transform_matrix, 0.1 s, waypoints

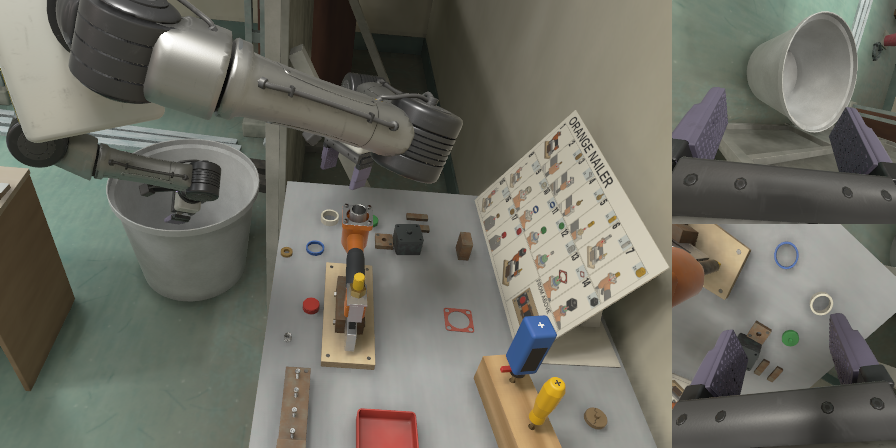R 446 -58 196, -18 -5 -98, -25 97 0, 75. L 161 236 -11, -25 65 -72, 38 75 54, 94. Base. Camera -57 -832 891, 40 62 -67, 87 -48 8
right matrix: -0.951 -0.253 -0.180 0.446 -0.249 0.967 -0.047 -0.058 0.186 0.000 -0.983 0.196; gripper: 0.075
left matrix: -0.893 0.376 -0.246 0.161 0.138 0.750 0.646 0.236 0.428 0.544 -0.722 -0.011; gripper: 0.094
base: 0.000 0.000 0.000

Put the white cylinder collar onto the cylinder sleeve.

right matrix: -0.961 -0.254 -0.113 0.452 -0.253 0.967 -0.027 -0.035 0.116 0.003 -0.993 0.151
left matrix: -0.895 0.375 -0.242 0.161 0.141 0.753 0.643 0.236 0.424 0.541 -0.727 -0.010
